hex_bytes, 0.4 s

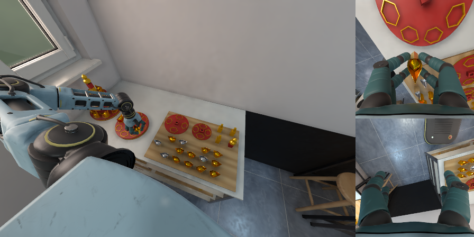R 444 334 -90, 0 100 1, -81 0 59, 112, tips 19 -66 131, 19 66 131, -19 66 131, -19 -66 131. L -238 589 379, 1 100 0, 66 0 75, 15, tips 19 15 131, 19 -16 131, -19 -15 131, -19 16 131. Base. Head 36 52. Camera 1455, 0 79 62, 100 0 0

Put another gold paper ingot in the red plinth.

800800800800800800000800800800800800800800800800800800800C286408947FC80EA9BE48800800800800800800800800800800800800800800800800800
